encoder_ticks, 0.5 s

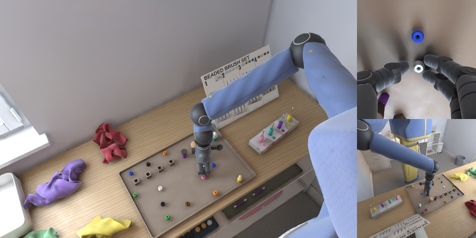R joints 77 43 -113 106 -61 -20 7, 634 -250 26, 3 -1 -100, -81 59 -3, 23, tips 0 -24 176, 15 22 177, -15 22 178. Torso joints 877. Base. Camera 133 215 1258, 50 -36 -79, -64 -77 -6
2923,2539,759,3255,1353,1823,2123,23,0,-24,176,15,22,177,-15,22,178,877,0,0,2048

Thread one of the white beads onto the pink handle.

2922,2539,758,3256,1354,1820,2124,11,0,-17,176,15,16,178,-15,15,178,877,0,0,2048
